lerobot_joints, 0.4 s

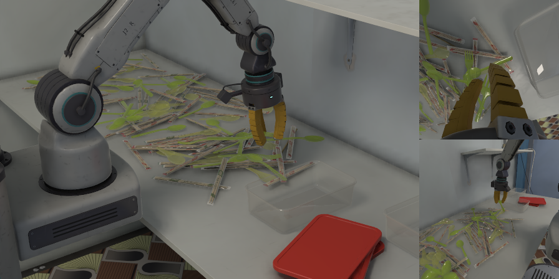R joints 3 39 105 28 8, 518 -21 102, 14 -1 -99, -19 -98 -2, 26. Torso joints 461. Camera -391 -1172 768, 50 76 -41, 83 -56 -3
{"j1.pos": 2.7, "j2.pos": 39.4, "j3.pos": 104.8, "j4.pos": 27.8, "j5.pos": 8.1, "grip.pos": 26, "t1.pos": 461.3}

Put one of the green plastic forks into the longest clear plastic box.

{"j1.pos": 14.8, "j2.pos": 39.7, "j3.pos": 102.3, "j4.pos": 26.8, "j5.pos": -15.4, "grip.pos": 21, "t1.pos": 461.3}
